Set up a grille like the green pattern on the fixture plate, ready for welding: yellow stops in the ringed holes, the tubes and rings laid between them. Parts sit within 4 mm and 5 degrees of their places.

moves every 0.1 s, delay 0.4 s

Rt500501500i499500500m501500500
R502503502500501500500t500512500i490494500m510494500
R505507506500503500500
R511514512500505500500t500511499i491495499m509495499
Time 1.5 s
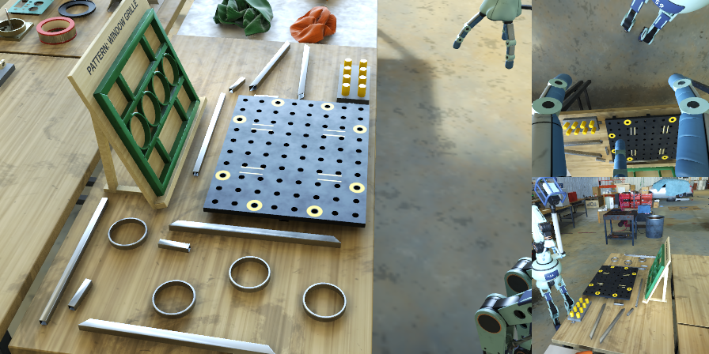C541 R642696593500600500432500427142t500418647i571541647m429541647e701609534

R517521518500508500500t500507499i491495499m509495499
R522529524500511500500t500506500i490495500m510495500
R527535529500513500500t500505500i490494500m510494500
R530539532500514500500t500506500i489494500m511494500
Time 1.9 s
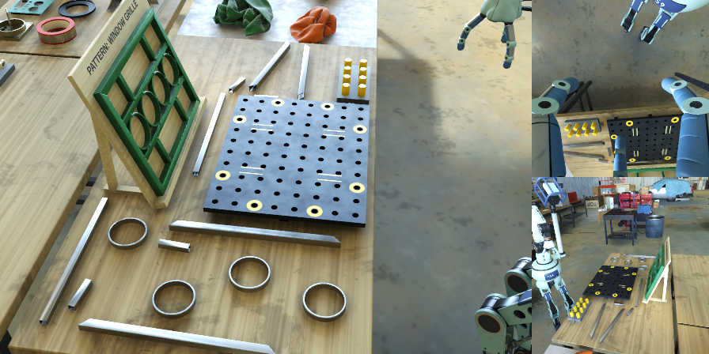C541 R644698595500600500430500429126t500429647i561535647m439535647e700609534

R531541533501515499500t500507500i490494500m510494500
R531540533501515499500t500508500i490494500m510494500
R531540533501515500500t500508500i490494500m510494500
R531540534501515500500t500508500i490494500m510494500
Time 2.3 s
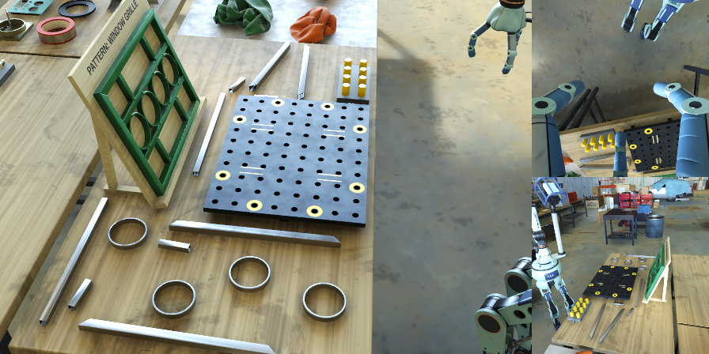C541 R654712606499600499419499442105t500436647i551530647m449530647e696610540

R530539533501515499500t500509500i490494500m510494500
R528536530501513499500t500509500i490494500m510494500
R523530525501511499500t500512500i490494500m510494500
R516522517501508500500t500512500i494497500m506497500
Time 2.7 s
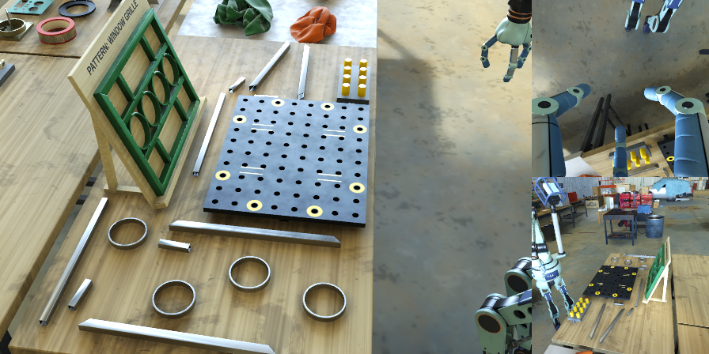C541 R667729621499600499408499461080t500446646i539523647m461523647e691613554

R510514511501505500500t500512500i496497500m504497500
R506507506t500512500i497498500m503498500
R502503502500501499500t500504499i493496498m507496498
Rt500514495i478488490m522488490
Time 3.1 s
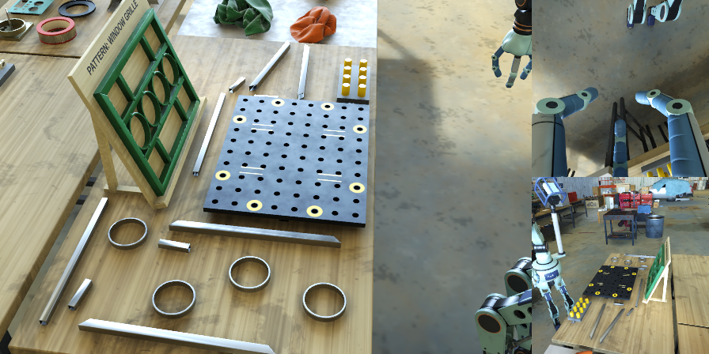C541 R678744633500600499402500479055t500458647i528516647m472516647e690620570

Rt500505499i494497498m506497498
R500499500t500514496i487492494m514492494
Rt500497503i512506505m488507505 B503499503
B511498512
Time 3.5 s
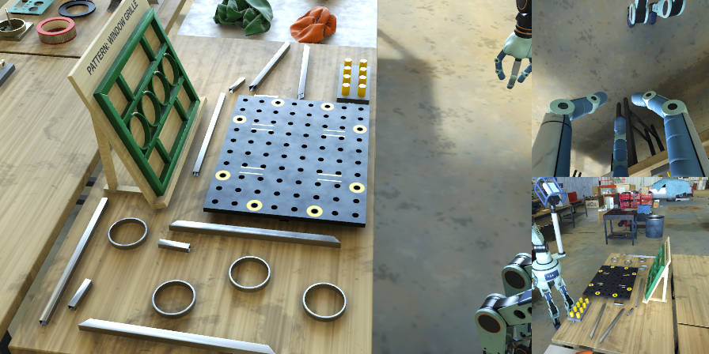C541 R680747635500600500402500482032t500471645i519511644m481511644e690623575

Rt500493503i512507505m488507505 B522496525
R498501502500500500500 B533493537
B543492548
B552491557
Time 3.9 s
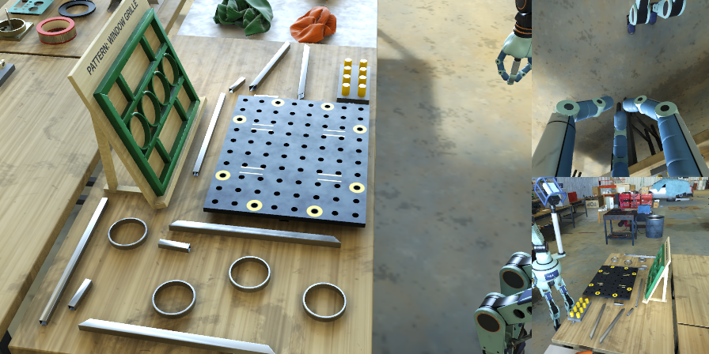C541 R679746635500600500402500481021t500478645i515508643m486508643e690623575

B558490564
B562490568
B564490572
B565490572
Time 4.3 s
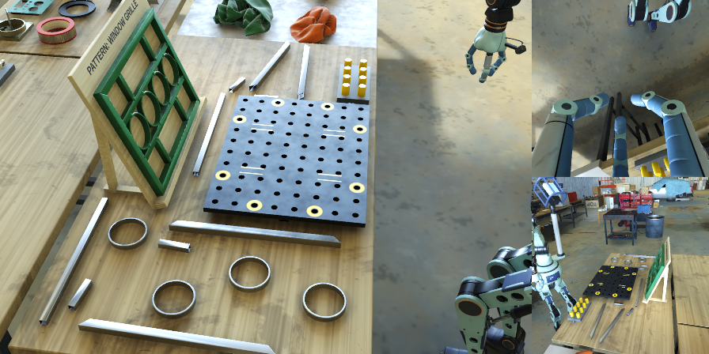C541 R653746646500600500406500467037t500473647i523513647m477513647e672623588

B563490570
B559491566
B555491561
B547492553
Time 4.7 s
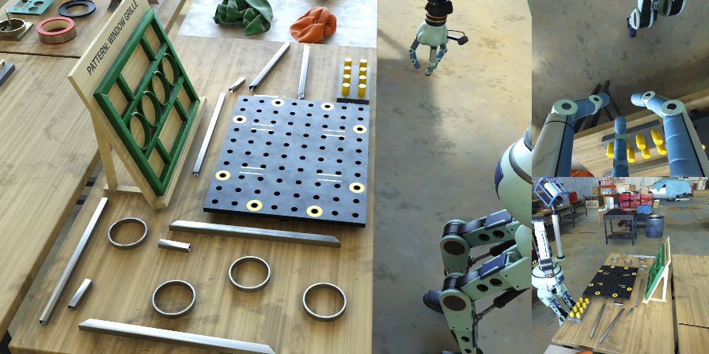C541 R616747654500600500413500450037t500473647i523513647m477513647e650623598

B537493542
B527495531
B516497518
B506499507
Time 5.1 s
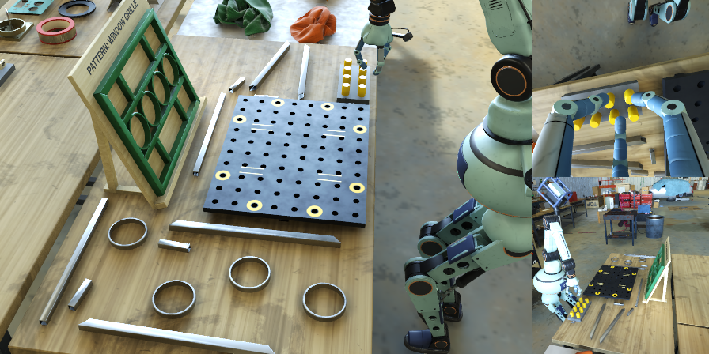C541 R574747654500600500426500433037t500473646i523513647m477513647e615623607

hold
hold
hold
hold
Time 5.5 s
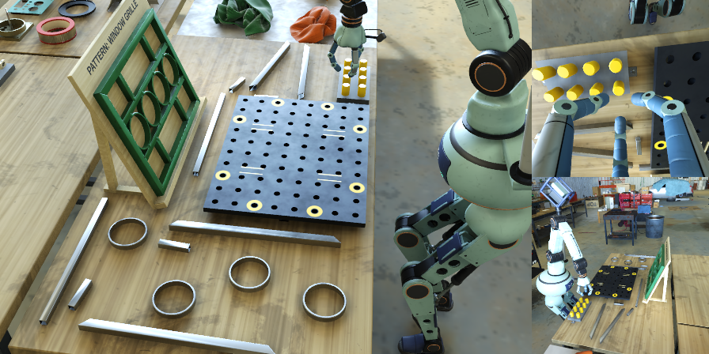C541 R561747652500600500430500428037t500473646i523513647m477513647e606623608

hold
hold
R500501500
R500507501
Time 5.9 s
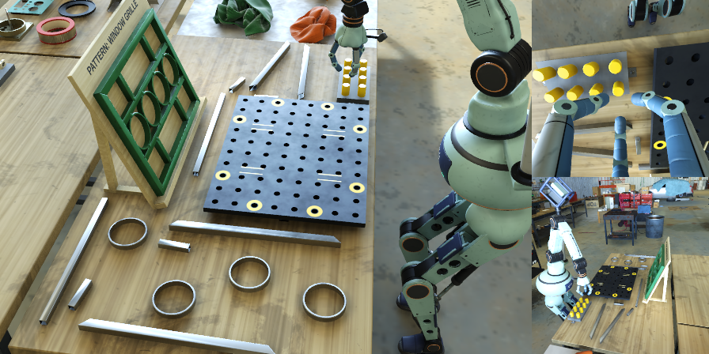C541 R562747652500600500430500428037t500473646i523513647m477513647e606623608

R500514501
R501521502500501500500
R501526502
R500525502500501500500
R500522501
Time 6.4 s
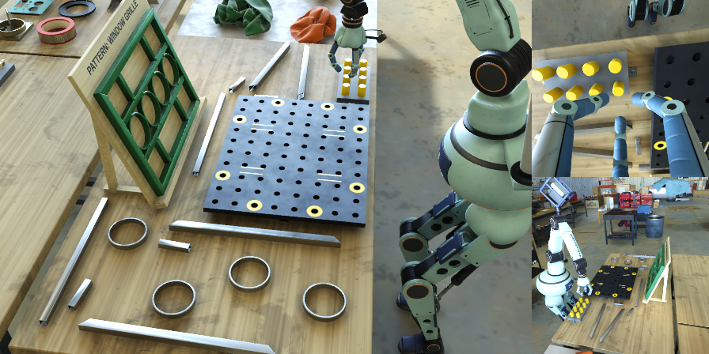C541 R562749652500600500430500428037t500473646i523513647m477513647e604624609

R500517501
R500513500
R500507500
hold
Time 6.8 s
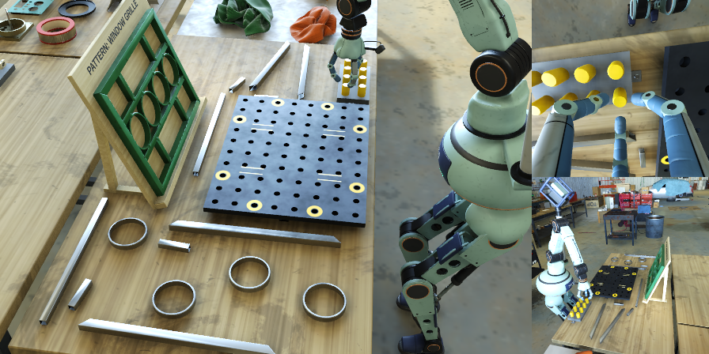C541 R562758653500600500429500429037t500473646i523513647m477513647e600628613

hold
R500500500
Rt500506500i495497500m505497500
Rt500505500i496498499m504498499
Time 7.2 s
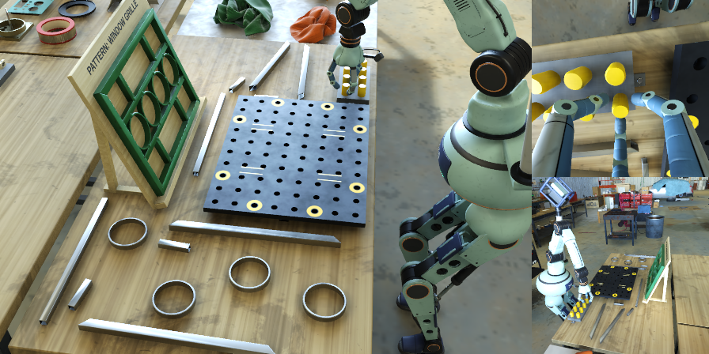C541 R562764653500600500429500429037t500473646i523513647m477513647e597631616

Rt500514495i482490492m518490492
Rt500505500i496498500m504497500
Rt500503501m497501502
Rt500509497i489494495m511494495
Rt500521487i473485481m527485480
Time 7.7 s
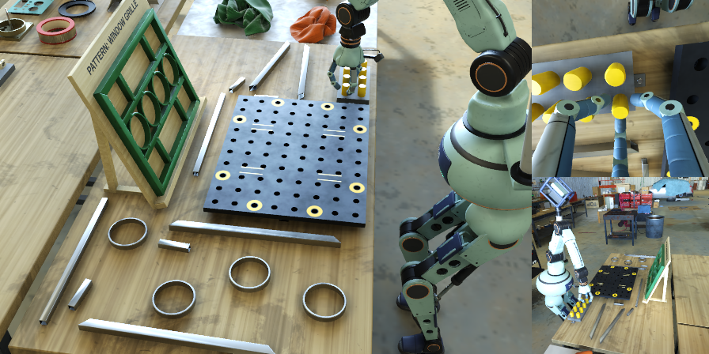C541 R562764653500600500429500429031t500477647i521512647m480512647e597631616

Rt500524484i469482475m532482475
R500498500i471483477m530483478
R500492500t500523485i469482475m531483476
R500484500t500523485i469482474m532482475
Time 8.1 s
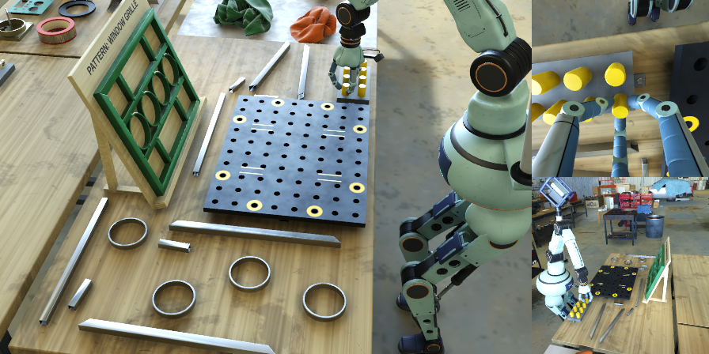C541 R562764653500600500429500429020t500483646i516509646m484509646e597631616

R500473499t500524484i468482473m532482474
R499465495t500526483i466481471m534481472
R495470478i466480470m535481471
R490481460
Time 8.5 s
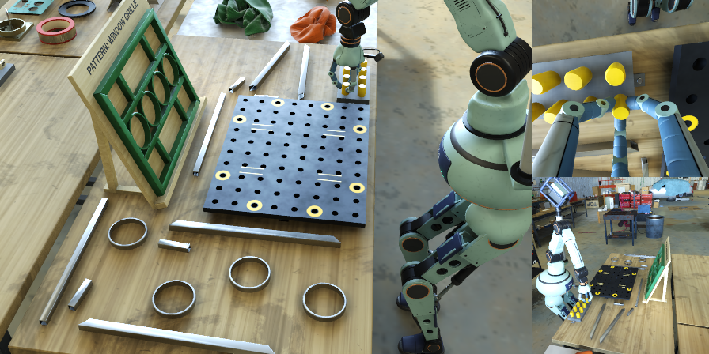C541 R562763653500600500429500429018t500484644i515509645m484509645e598630615

R486491448
R485497443
R485500441
R485500441
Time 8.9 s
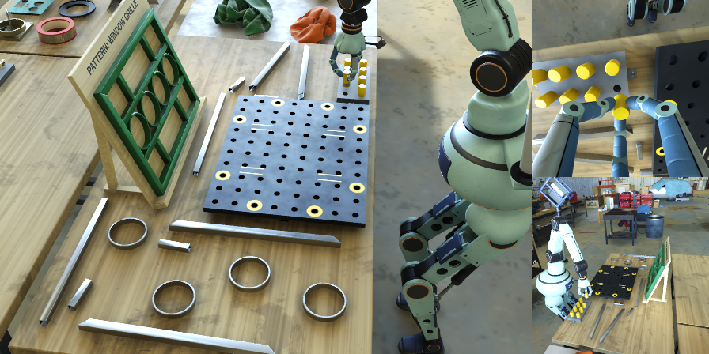C541 R561749646500600500429500429017t500485644i515509644m485509645e605622605

R485500441
R485500442
R485500442
R485500441
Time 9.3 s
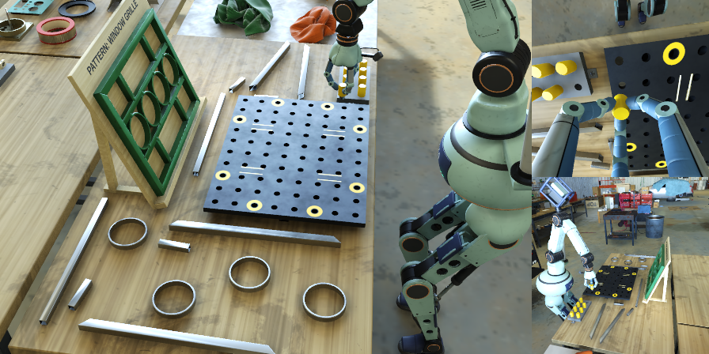C541 R555748622500600501429501429017t500485644i515509644m485509645e605619594

R485500441
R485500441
R485499442i465481469m535481472
R485500441
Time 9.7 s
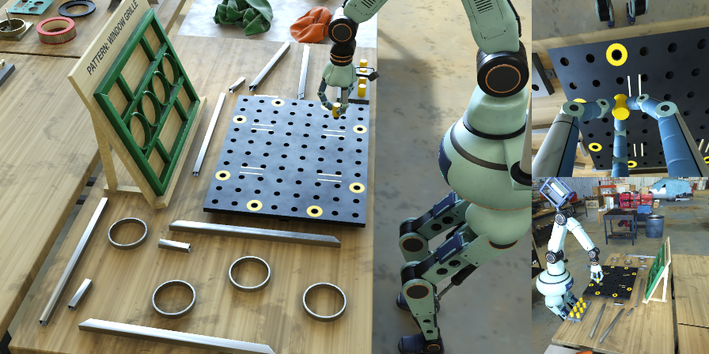C541 R549748596500600501429501429017t500485644i515509644m485509645e603619586

R485500440
R484500440
R484500442
R485500441
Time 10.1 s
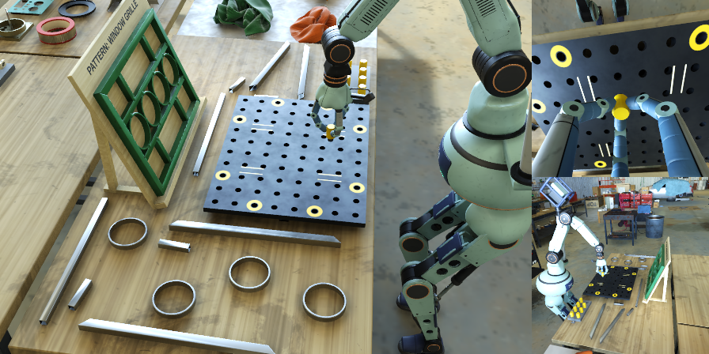C541 R543748571500600501429501429017t500485644i515509644m485509645e599621577

R485500440
R485501443
R487504450
R489507458
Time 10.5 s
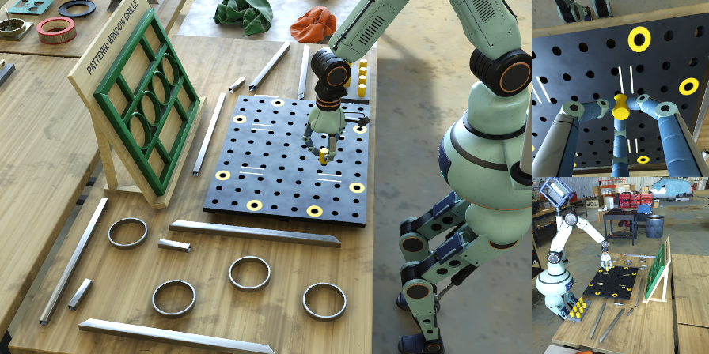C541 R536748545500600501429501429017t500485644i515509644m484509645e594626567

R493511475
R497513491
R499508498
R500502500i465480468m535482472
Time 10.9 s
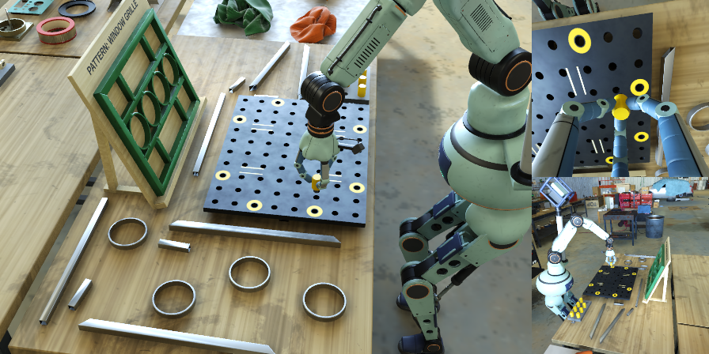C541 R531748524500600500429501429017t500485644i515509644m484509645e589631558

hold
hold
hold
R501501500500500501500
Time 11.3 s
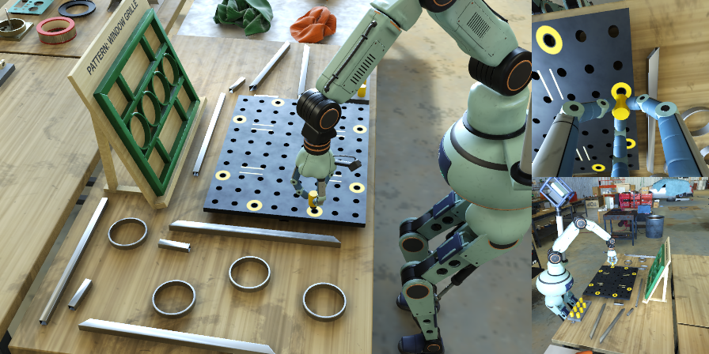C541 R529753517500600500429500429017t500485644i515509644m484509645e586636554

R502503499499500501500
R503504499499500501500
R503504500499500501500
R502504500
R501505500
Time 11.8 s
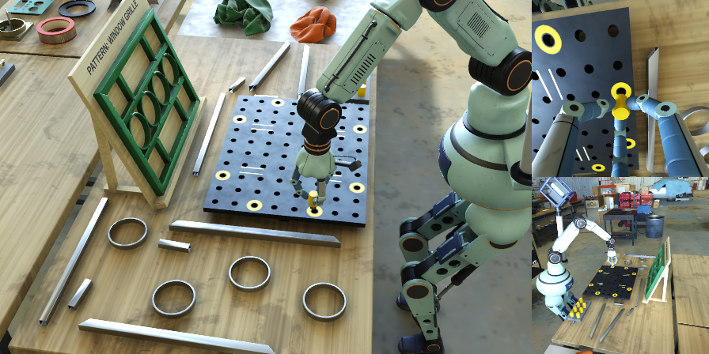C541 R530753517500600500429500429017t500485644i515509644m485509645e586635554

R500505500
R500505500m535483473
R500505500
R500505500
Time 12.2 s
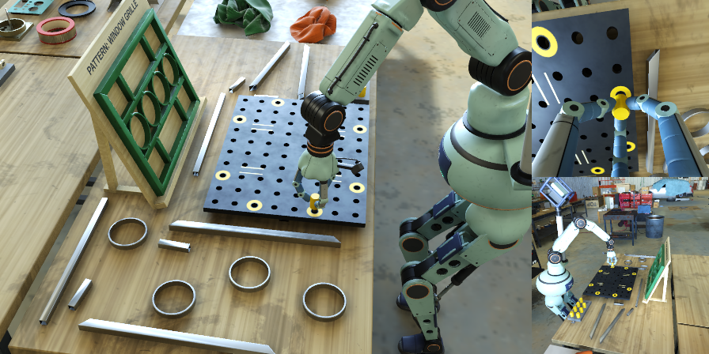C541 R531755517498600498429498429017t500485644i515509644m485509645e586635554

R500504500
R500504500
hold
hold
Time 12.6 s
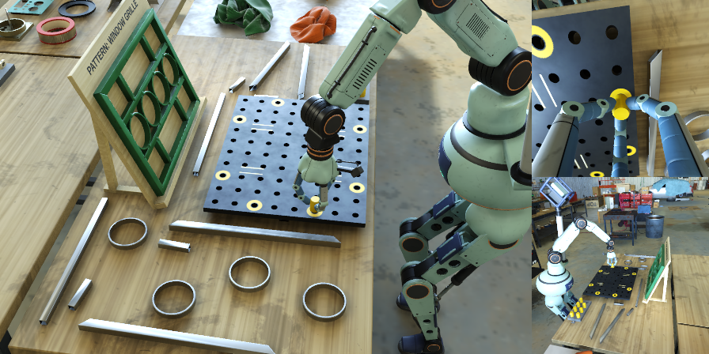C541 R531758517498600498429498429017t500485644i515509644m485509645e585637553

R500501500t500520488i471484477m528487481
Rt500507496i489494494m510495495
Rt500499500i501500500m499500500
Rt500497500i502501500m498501500
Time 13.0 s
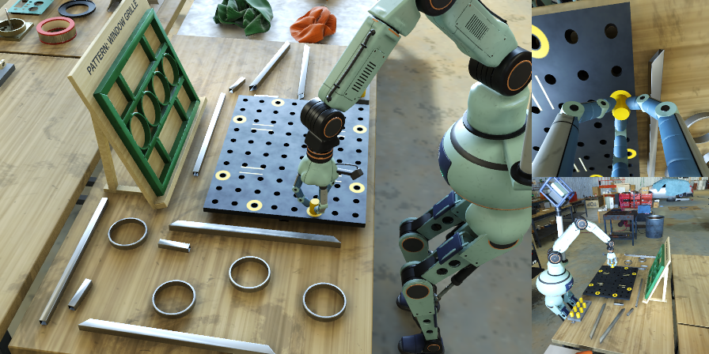C541 R531759517498600498429498429017t500485644i515509644m485509645e585637553

Rt500496500i503502500m496502500
hold
hold
Rt500497501i503502501m498501501
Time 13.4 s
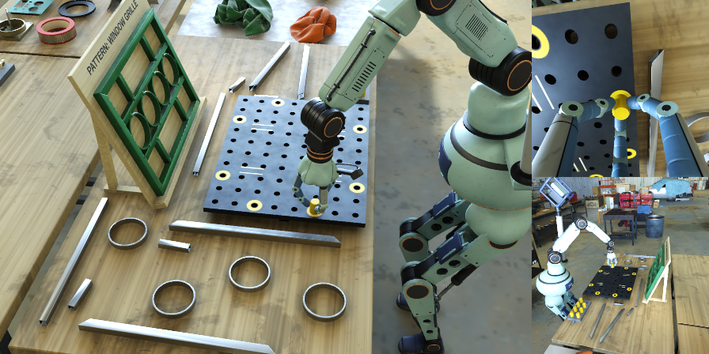C541 R531759517498600498429498429022t500482644i517510645m483510645e585637553

R500498500t500495501i503502501m498501501
R500491501t500495502i504502501m497502501
R502484504t500496501
R506479516t500498501i502501501
R511478531
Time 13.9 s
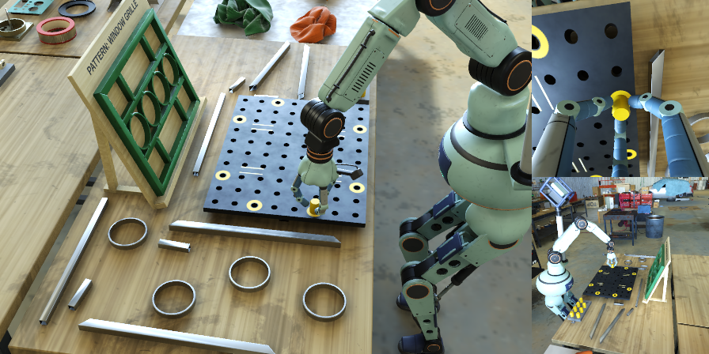C541 R531759517498600498429498429028t500479644i519511645m480512645e585637553

R516485547
R519494556t500499500
R520499559
R520500558
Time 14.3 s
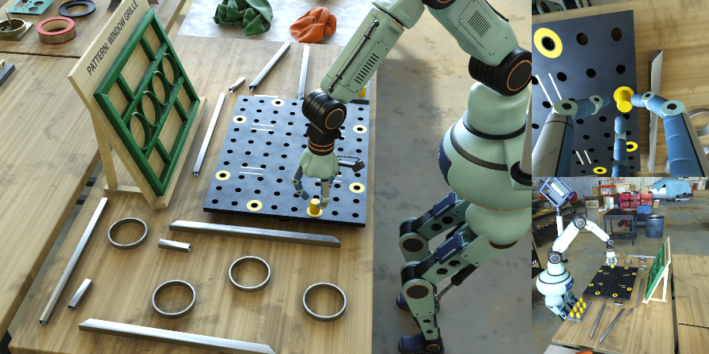C541 R532752522498600498429497429036t500474646i523513646m477513646e590631558

R520500560
R520500560
R520500559
R520500560502500499500
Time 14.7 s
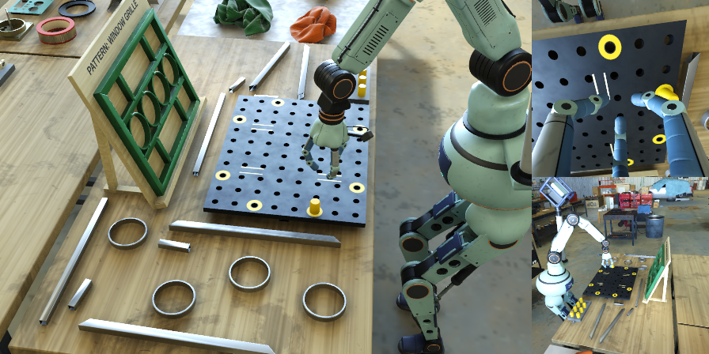C541 R539749543498600498429497429037t500473646i523513646m477514646e596624568

R520500560
R520500559
R521500560
R520500560
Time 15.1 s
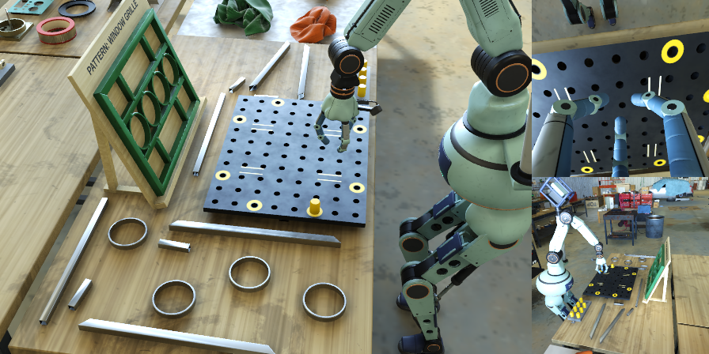C541 R548749569498600498429497429038t500473646i523513646m477514646e603619578

R519500560
R520500561
R520501561
R520501560
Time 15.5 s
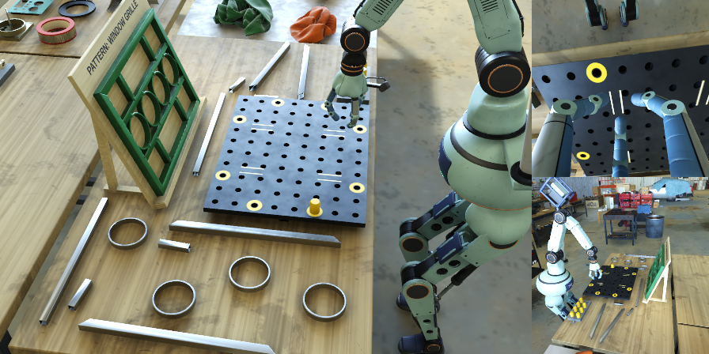C541 R557750595499600498429498429038t500473646i523513646m477514646e608617587

R520500561
R519501560
R517507553
R514513543
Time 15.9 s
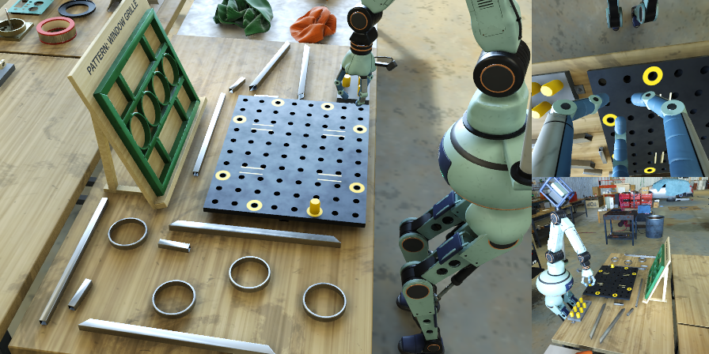C541 R565750621498600499429498429038t500473646i523513646m477514646e610617595

R508517526
R502517510
R500510503
R499503501501500499500
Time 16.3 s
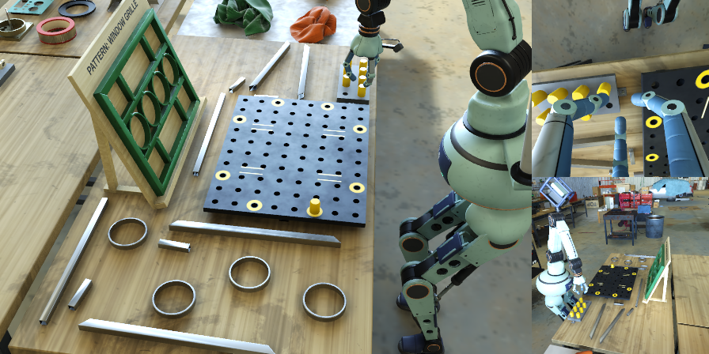C541 R574751646498600499429498429038t500473646i523513646m477514646e610620606

hold
hold
R499504499
R499508497
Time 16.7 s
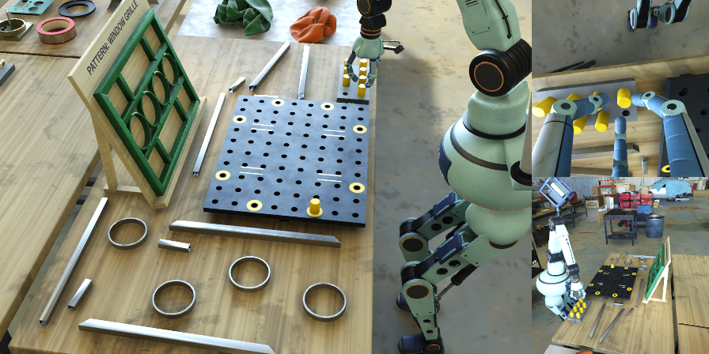C541 R576757653499600499429499429038t500473646i523513646m477514646e607624613

R498511497
R498513497
R498512497
R499509498
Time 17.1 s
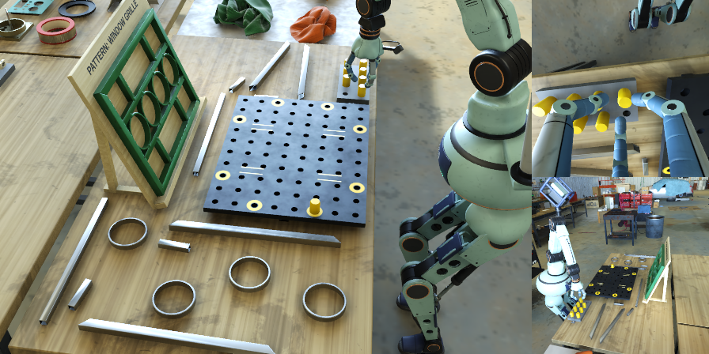C541 R576758652500600500429500429038t500473646i523513646m477514646e606625613

hold
R500501499
hold
R500500500
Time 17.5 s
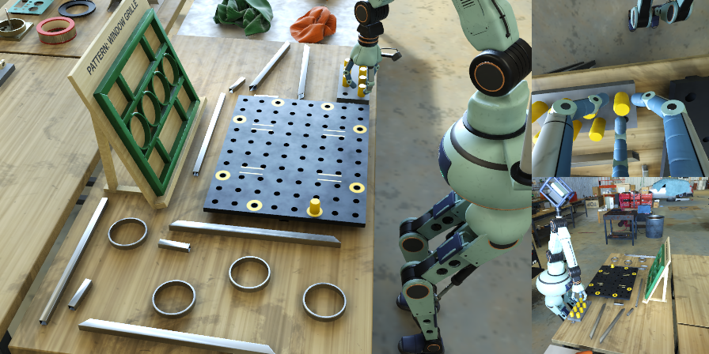C541 R575763651500600500429500429038t500473646i523513646m477514646e603627615

Rt500505500i495497500m504497500
Rt500511500i490494500m509494500
Rt500509500i493496500m507496500
Rt500508497i489494495m511494495
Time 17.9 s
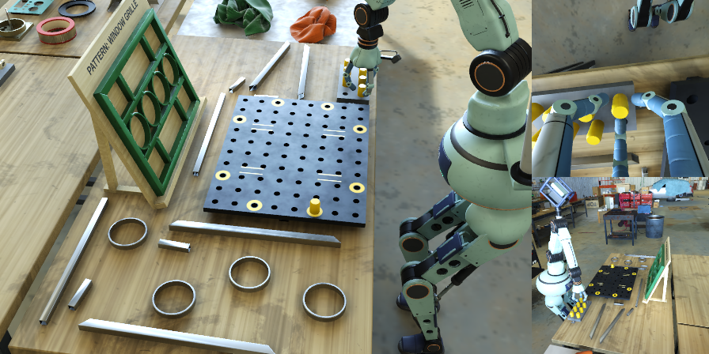C541 R575764651500600500429500429038t500473646i523513646m477514646e603627615

Rt500518490i476486484m524486485
Rt500528482i465480470m535480471
R500498500t500529481i464480469m536480470
R500491500t500529481i464480469m536480469
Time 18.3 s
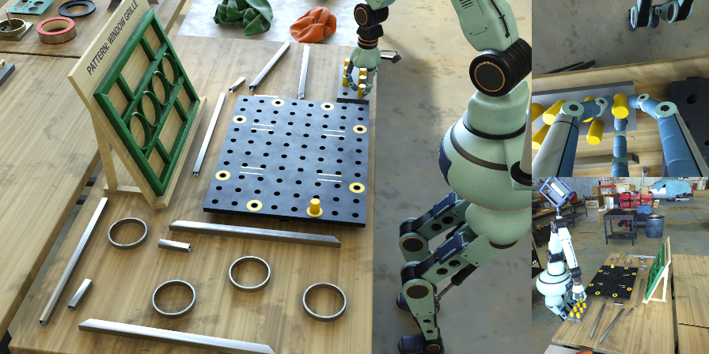C541 R575764651500600500429500429022t500482646i516509647m483510646e603627615

R500482500
R499471498
R496464493
R485471477
